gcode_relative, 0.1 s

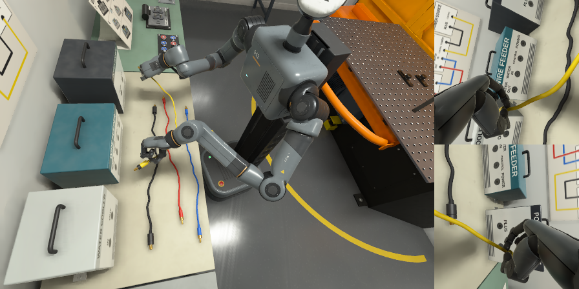R 503 -336 978, 15 -63 -76, 97 25 -1, 0, tips 16 35 107, 24 52 109, 6 45 63, -14 43 56. L 608 108 976, 45 36 -82, -73 67 -11, 0, tips 12 -36 108, 24 -47 108, 6 -45 63, -14 -43 56. Base. Camera 619 465 1719, -34 -39 -86, -90 39 18

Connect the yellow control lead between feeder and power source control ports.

T1 G91 G1 X-1.8 Y-11.1 Z-5.4 A-0.4 B1.8 C3.5 S0.0
T2 G91 G1 X-4.4 Y-19.5 Z-3.0 A0.5 B0.9 C-3.9 S0.0
T2 M100 (thumb) 0.0 -1.0 -1.0
T2 M100 (index) 0.0 1.0 -1.0
